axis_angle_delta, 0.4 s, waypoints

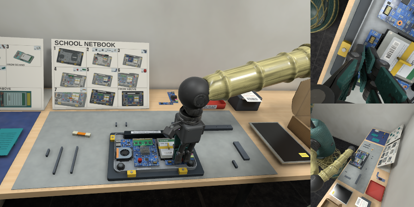R 551 -108 48, 0 0 -100, 100 -6 0, 5. Camera 135 186 540, 78 -35 -52, -36 -93 8

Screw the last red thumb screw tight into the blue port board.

position: 0.0 0.0 -0.1; rotation: 0.00 0.00 -1.00 38.2; gripper: 0.0
